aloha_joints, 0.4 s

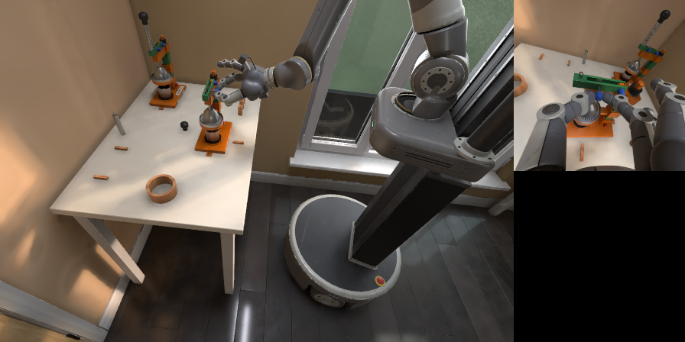R joints 11 31 26 136 33 -61 70, 661 102 999, 90 6 -43, 19 -94 27, 10, tips 0 -19 176, 30 95 176, 0 14 178, -30 95 176. Torso joints 777. Base. Camera 312 767 1426, 19 -65 -74, -93 -35 8
[0.189, 0.541, 0.460, 2.375, 0.582, -1.065, 1.215, 0.06, 0.000, -0.019, 0.176, 0.030, 0.095, 0.176, 0.000, 0.014, 0.178, -0.030, 0.095, 0.176, 0.777, 0.000, 0.000, 0.000]

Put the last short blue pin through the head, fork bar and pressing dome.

[0.179, 0.558, 0.455, 2.338, 0.584, -1.042, 1.195, 0.00, 0.000, -0.014, 0.174, 0.030, 0.095, 0.176, 0.000, 0.007, 0.175, -0.030, 0.095, 0.176, 0.777, 0.000, 0.000, 0.000]
